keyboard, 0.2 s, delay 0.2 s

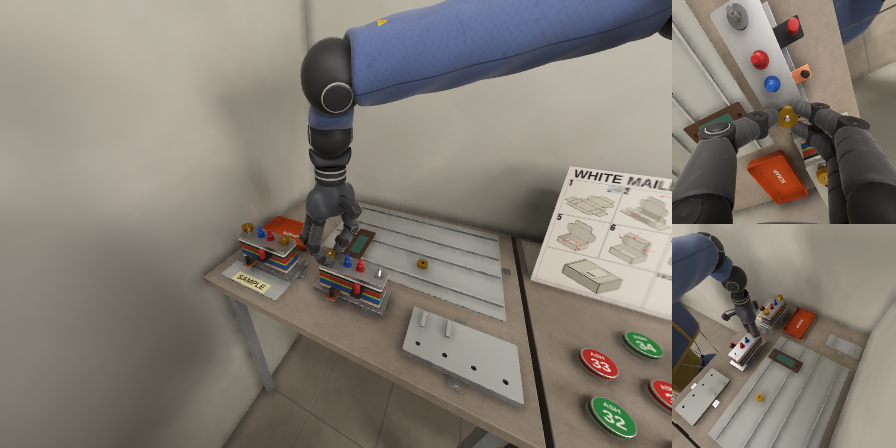R -12 362 423, -1 100 0, -83 0 -55, 15, tips 0 -18 175, 15 20 177, -15 20 177. Base. Head 7 34. Camera 471, 0 56 83, 100 0 0

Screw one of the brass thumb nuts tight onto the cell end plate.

> f1 e6 x15 thumb 0 3 -2 index 0 -3 -2 middle 0 -2 -1
